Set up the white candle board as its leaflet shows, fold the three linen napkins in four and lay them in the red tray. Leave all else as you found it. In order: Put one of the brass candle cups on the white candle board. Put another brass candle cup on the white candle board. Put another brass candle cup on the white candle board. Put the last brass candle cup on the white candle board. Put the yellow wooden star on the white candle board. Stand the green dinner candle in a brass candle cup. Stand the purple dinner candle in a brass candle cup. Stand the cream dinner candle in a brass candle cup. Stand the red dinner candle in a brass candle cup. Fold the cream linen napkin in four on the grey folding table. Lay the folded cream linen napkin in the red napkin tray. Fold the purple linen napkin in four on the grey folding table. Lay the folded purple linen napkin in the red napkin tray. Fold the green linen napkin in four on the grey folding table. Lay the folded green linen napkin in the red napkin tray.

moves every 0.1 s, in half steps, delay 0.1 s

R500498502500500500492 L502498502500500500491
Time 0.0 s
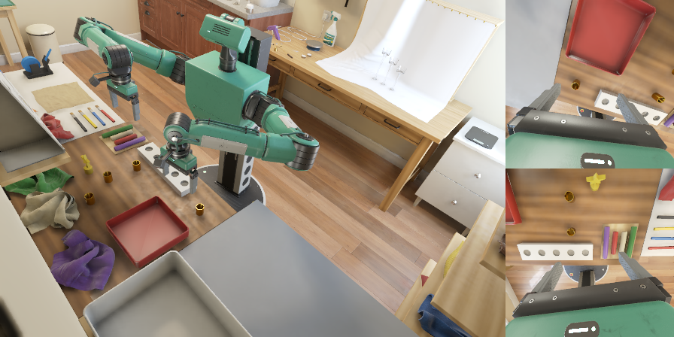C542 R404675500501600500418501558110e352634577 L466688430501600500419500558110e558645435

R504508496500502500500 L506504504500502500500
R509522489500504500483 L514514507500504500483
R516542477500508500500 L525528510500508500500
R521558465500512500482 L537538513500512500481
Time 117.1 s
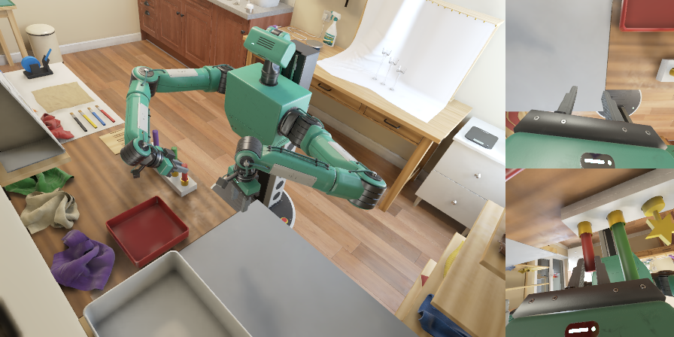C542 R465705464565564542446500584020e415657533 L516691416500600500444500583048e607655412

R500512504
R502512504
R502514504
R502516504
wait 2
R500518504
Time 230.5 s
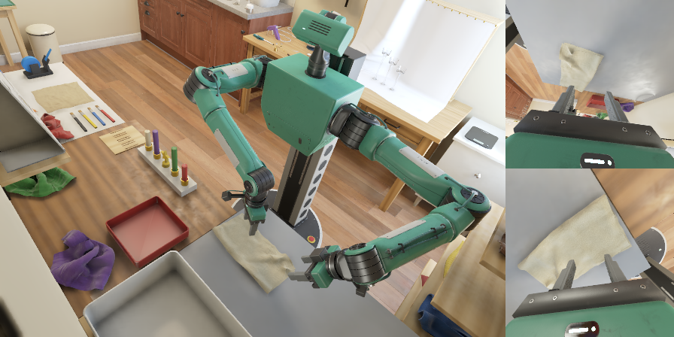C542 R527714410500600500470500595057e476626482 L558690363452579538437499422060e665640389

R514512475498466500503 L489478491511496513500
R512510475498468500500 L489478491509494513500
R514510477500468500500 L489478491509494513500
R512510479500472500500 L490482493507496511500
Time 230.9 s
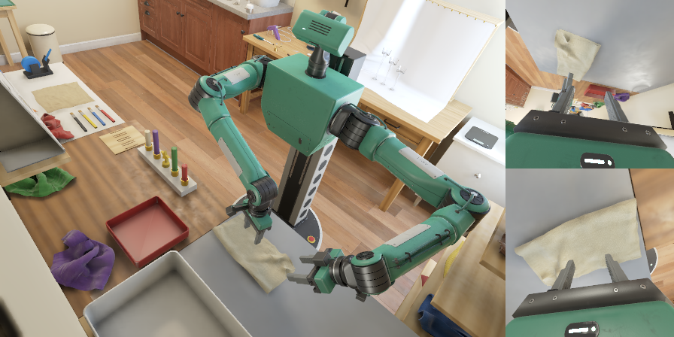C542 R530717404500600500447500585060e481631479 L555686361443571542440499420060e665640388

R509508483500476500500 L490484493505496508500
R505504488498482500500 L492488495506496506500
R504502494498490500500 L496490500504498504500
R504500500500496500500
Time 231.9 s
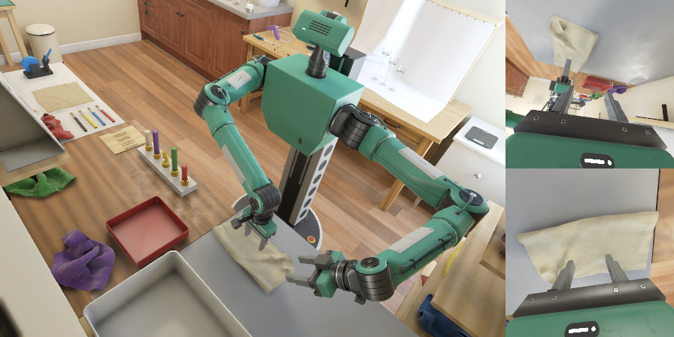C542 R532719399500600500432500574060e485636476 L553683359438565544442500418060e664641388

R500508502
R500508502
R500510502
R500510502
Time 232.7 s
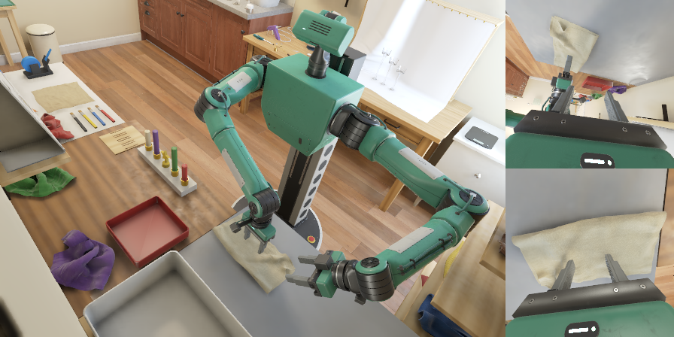C542 R532724399500600500432500574060e486639475 L553683359438565544442500418060e664641388

R502510502
R500508502
R500508502
R500508502
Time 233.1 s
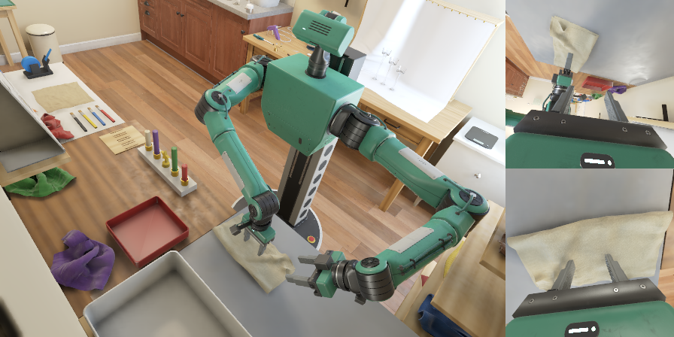C542 R532727399500600500432500574060e487640475 L553683359438565544442500418060e664641388

R500510504
R500510504
R502510502
R502508502
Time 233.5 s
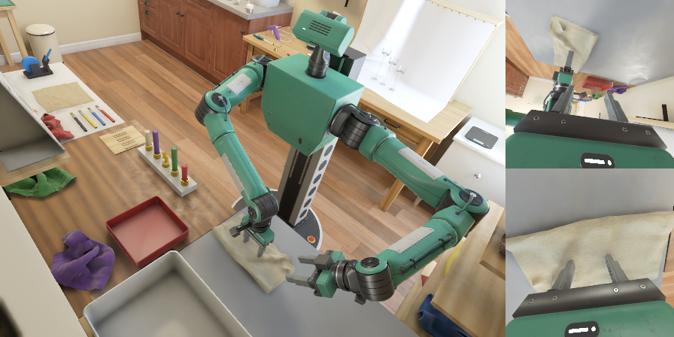C542 R532729399500600500432500574060e487642475 L553683359438565544442500418060e664641388

R500508504
R498506504
R500498502
hold
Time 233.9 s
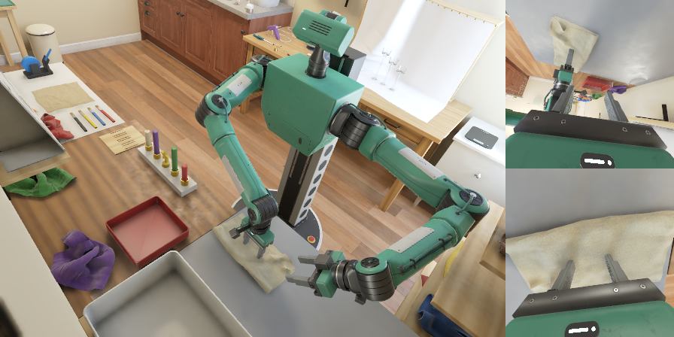C542 R532731399500600500432500574060e487643475 L553683359438565544442500418060e664641388

hold
R500498504
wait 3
R500500502
R500502502500500500494
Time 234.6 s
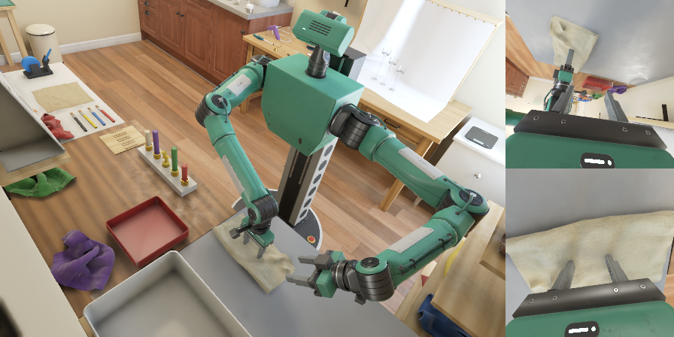C542 R532731399500600500432500574060e487643474 L553683359438565544442500418060e664641388

R500502504
R500502504500500500497
hold
R500502504500500500493
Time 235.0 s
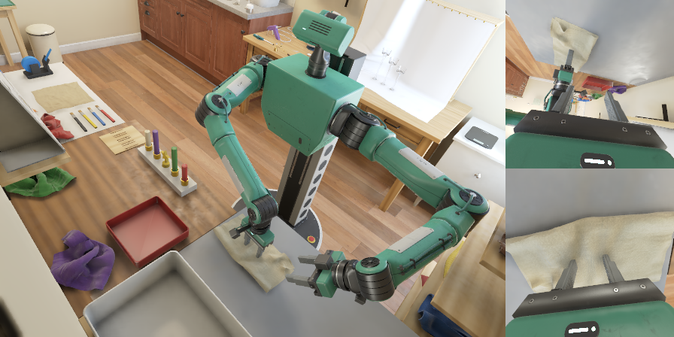C542 R532731399501600500432500574051e487643475 L553683359438565544442500418060e664641388

hold
hold
R500502502500500500491
hold
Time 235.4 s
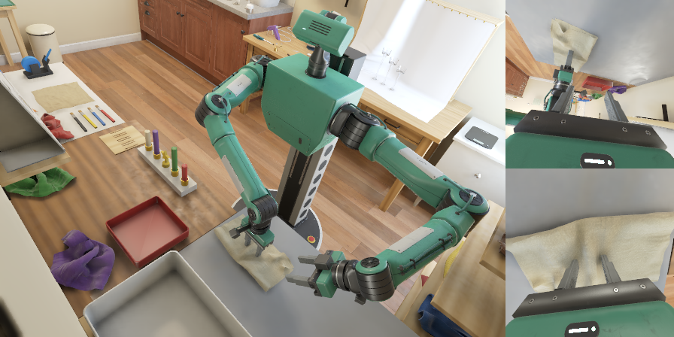C542 R532731399501600500432500574036e487643475 L553683359438565544442500418060e664641388

hold
hold
R500502504500500500491
hold
hold
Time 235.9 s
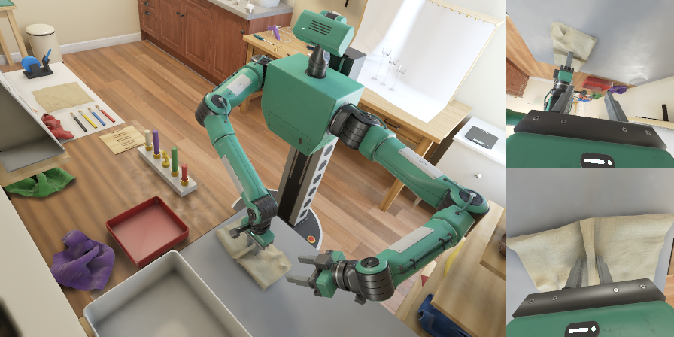C542 R532731399501600500432500574026e487643475 L553683359438565544442500418060e664641388

hold
R500502502500500500491
hold
hold
R500502504500500500492
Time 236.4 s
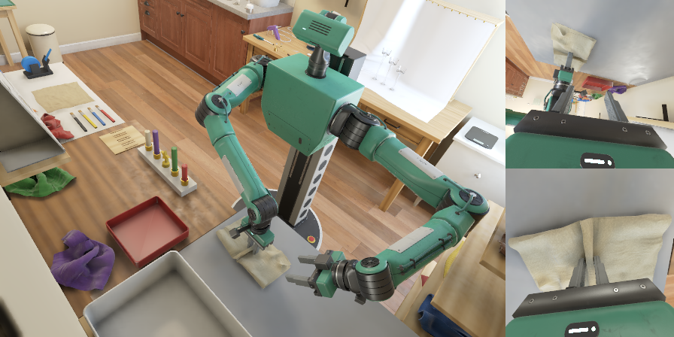C542 R532731399501600500432500574018e487643475 L553683359438565544442500418060e664641388

hold
hold
R500502504500500500494
R500502504500500500494
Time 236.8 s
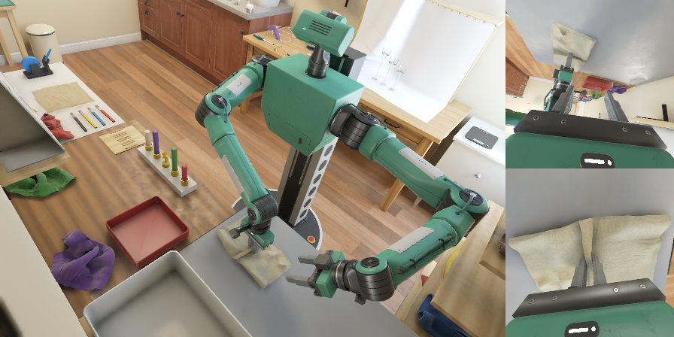C542 R532731399501600500432501574012e487643475 L553683359438565544442500418060e664641388

R500502502500500500495
R498502502500500500495
R498502504500500500495
R500504504
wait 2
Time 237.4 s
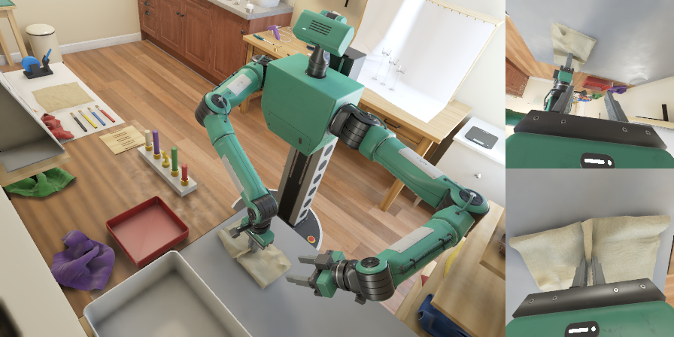C542 R532731399501600500432501574010e487643475 L553683359438565544442500418060e664641388

R498494502
R498484502
R500472504
R502460504
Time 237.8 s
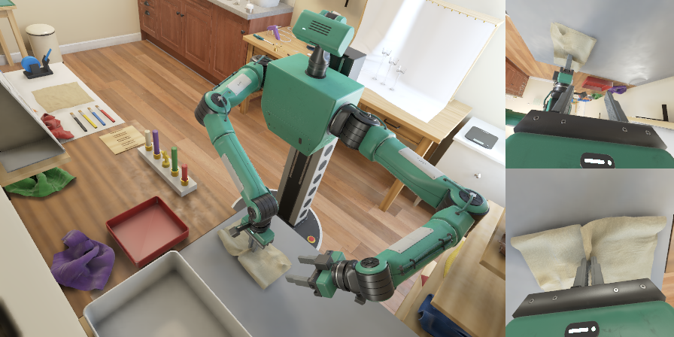C542 R532729399501600500432500574006e487642475 L553683359438565544442500418060e664641388

R500454504
R500452502
R500452502
R500452502
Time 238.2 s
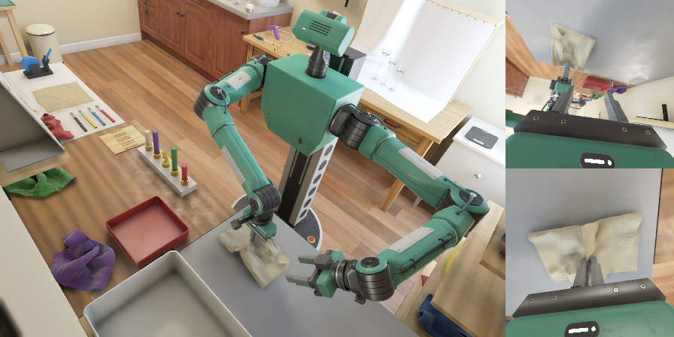C542 R532719399501600500432501574006e485637476 L553683359438565544442500418060e664641388

R500454504
R500454504
R500452502
R502452502
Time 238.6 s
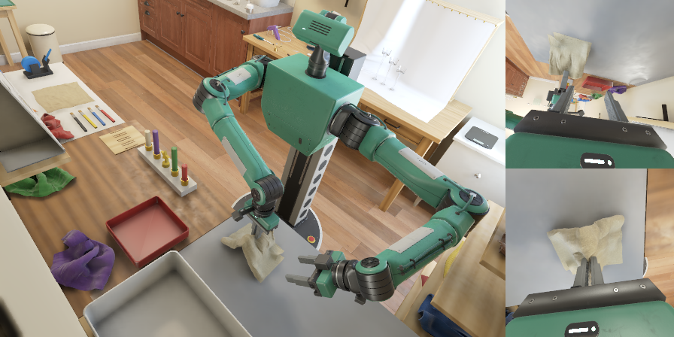C542 R532709399501600500432501574006e485631477 L553683359438565544442500418060e664641388

R500452504500500502500
R500454504
R500452502
R500454502
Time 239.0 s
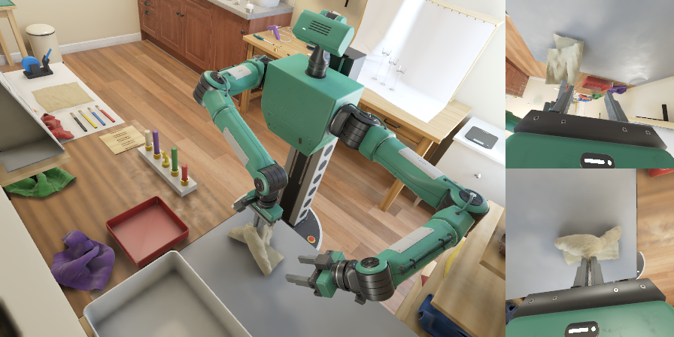C542 R532698399500600500432500574006e485626478 L553683359438565544442500418060e664641388

R500458504
R500464504
R500474504e508488499
R500482502e508490499
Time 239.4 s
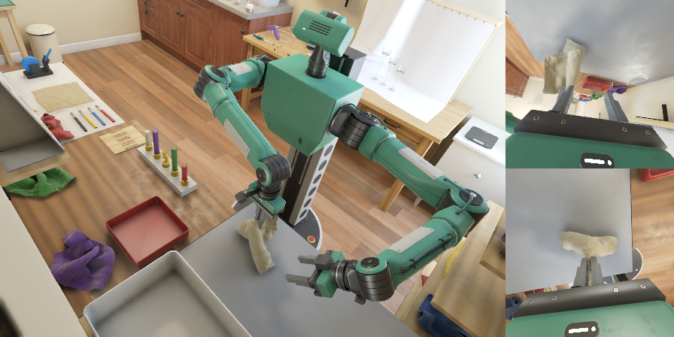C542 R532690399500600500432500574006e485621479 L553683359438565544442500418060e664641388

hold
hold
hold
R500498504
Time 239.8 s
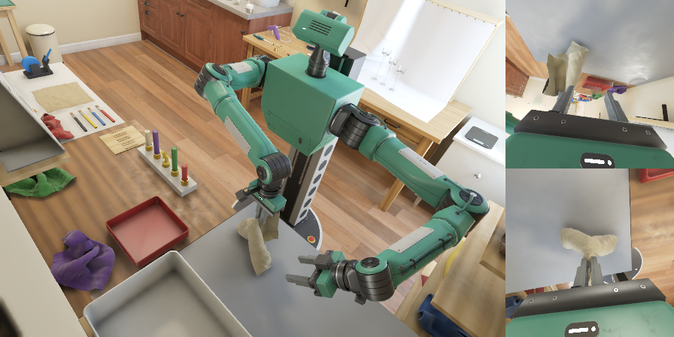C542 R532689399500600500432500574006e485620479 L553683359438565544442500418060e664641388

hold
hold
hold
hold
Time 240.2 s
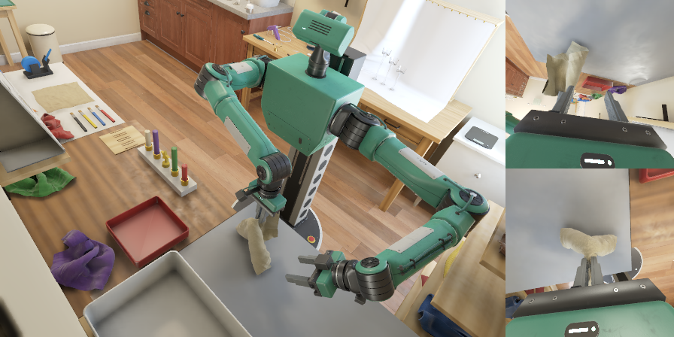C542 R532689399500600500432500574006e485620479 L553683359438565544442500418060e664641388

hold
R498482504 L496494504
R496466504 L490490505
R494448506 L483486507502500504500
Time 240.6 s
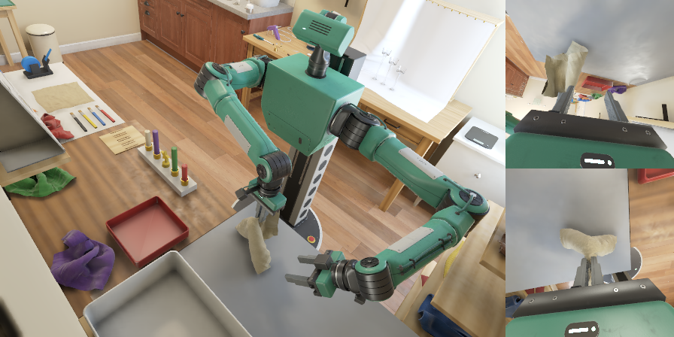C542 R532687399500600500432500574006e485619479 L552683359438565544442500418060e664641388

R494432506 L481486511504500506500
R492424505 L481486513505500508500
R490422505 L479484514507500511500
R486424505 L479484514509500513500
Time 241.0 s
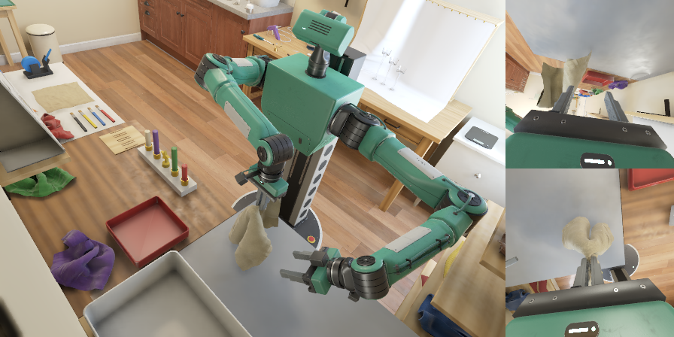C542 R530672399500600500432500574006e485613482 L548680361434560546442500418060e662641387

R482424505 L479484516509500513500
R473426506500500502500 L479484516507500513500
R465428505498500504500 L479482514507500511500
R458434505494498506500e499468518 L479484514507500511500
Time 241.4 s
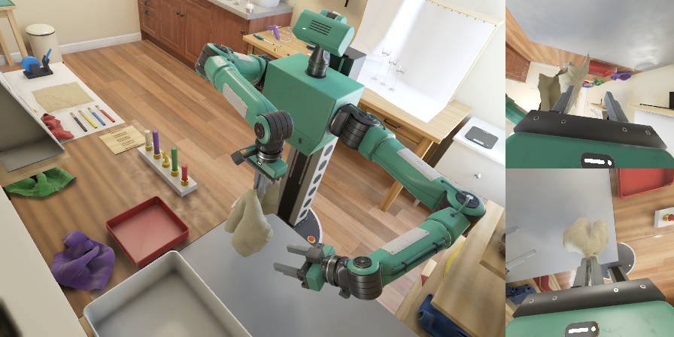C542 R525656400499600500432500574006e485606484 L544677363429550550442500418060e661642387

R452438504491498507500e497468520 L479484516507500513500
R448440504493498508500e497474518 L479484516507500513500
R446442504493498508500 L479484516507500511500
R444444504493498508500 L481484517509500511500
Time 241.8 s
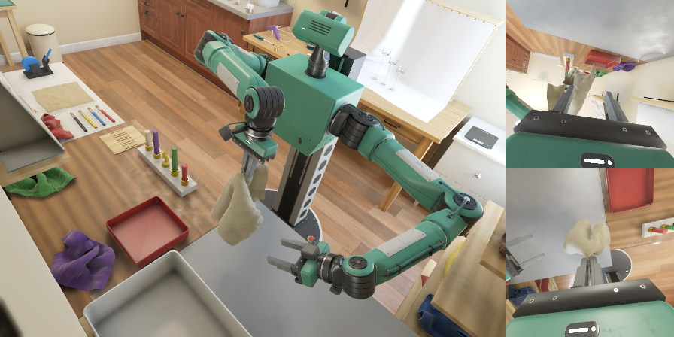C542 R514642400494600494431500573006e484599490 L539674366426541553442500418060e660643386

R442444504491500507500 L479484514509500513500
R444444504491500507500 L479484514507500513500
R444444504493498508500e498494506 L481484517507500511500e490522495
R446444504493498508500e501482512 L479482516507500513500e490534495
